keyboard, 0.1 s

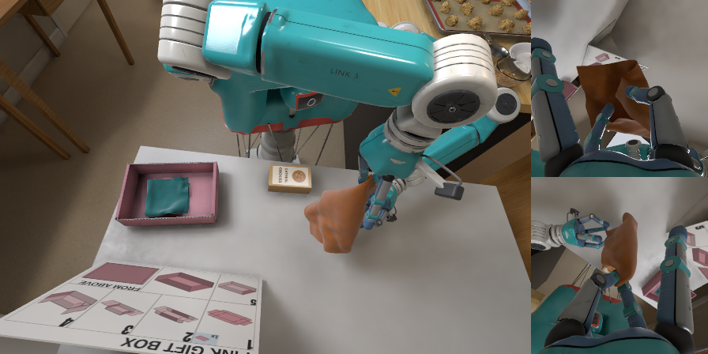R 198 389 204, 0 100 0, -99 0 17, 0, tips 0 -4 124, 83 0 119, 0 4 127, -75 0 122. L 250 593 205, -78 5 -62, 62 -1 -78, 25, tips 0 19 123, 96 0 109, 0 -20 123, -93 0 111. Base. Camera 1488, 4 88 47, 100 -5 0

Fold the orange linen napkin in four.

L> r1 s1
